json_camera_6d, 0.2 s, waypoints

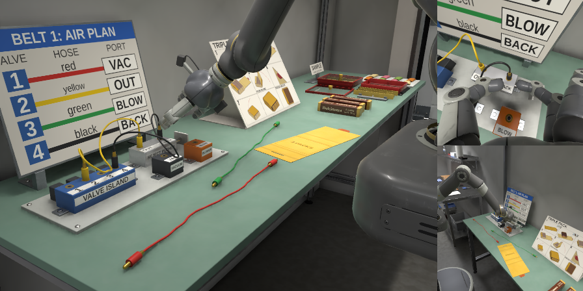R -128 -62 1086, -71 56 43, 29 -33 90, 23, tips 0 -24 158, 30 124 158, 0 22 160, -30 125 156. Camera 406, 1 -94 -34
{"arm": {"position": [-0.128, -0.062, 1.086], "rotation": [-0.643, -0.763, -0.068, 0.291, -0.325, 0.900], "gripper": 0.023, "thumb": [0.000, -0.024, 0.158], "index": [0.030, 0.124, 0.158], "middle": [0.000, 0.022, 0.160], "ring": [-0.030, 0.125, 0.156]}}

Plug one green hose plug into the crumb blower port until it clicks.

{"arm": {"position": [-0.113, -0.067, 1.068], "rotation": [-0.692, -0.719, 0.068, 0.405, -0.309, 0.861], "gripper": 0.023, "thumb": [0.000, -0.024, 0.158], "index": [0.030, 0.125, 0.157], "middle": [0.000, 0.022, 0.160], "ring": [-0.030, 0.125, 0.156]}}
